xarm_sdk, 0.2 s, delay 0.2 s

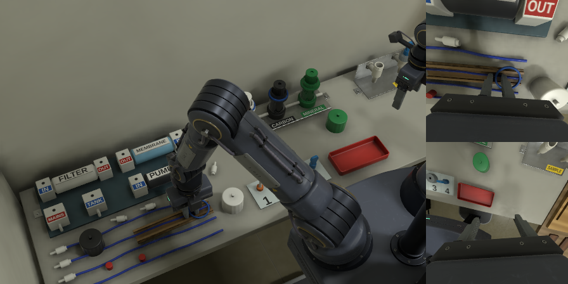R 311 -212 224, -1 0 -100, 34 -94 0, 80. L 335 406 21, 0 0 -100, 2 -100 0, 18. Base. Camera -337 638 1281, 55 -24 -80, -41 -91 0
right.set_servo_cartesian([310.8, -212.2, 223.9, -179.9, 0.3, 19.9])
right.set_gripper_position(615)
left.set_servo_cartesian([335.2, 406.3, 20.5, -179.9, 0.2, 1.0])
left.set_gripper_position(143)
base.move(0.0, 0.0, 0.0)

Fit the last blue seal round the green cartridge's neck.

left.set_servo_cartesian([334.8, 406.2, 21.0, -179.9, 0.1, 1.0])
left.set_gripper_position(3)
